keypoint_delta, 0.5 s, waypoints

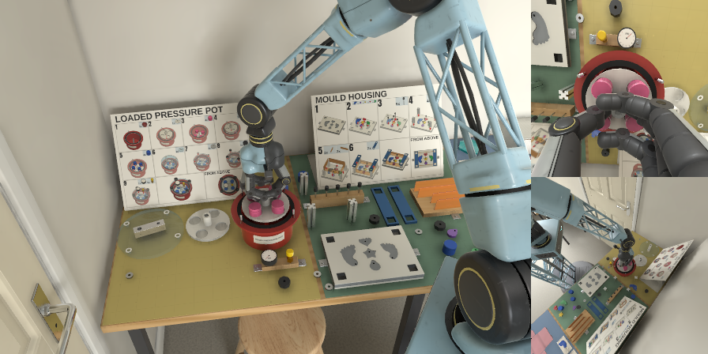R -38 823 928, 0 100 0, -99 0 -13, 20, tips 0 -24 176, 30 -20 143, 0 19 179, -30 -20 143. Camera 974, -3 64 77, 100 4 0

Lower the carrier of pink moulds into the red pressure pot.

R500515499486501498515501502t500508498i500500501m500487495r500500499
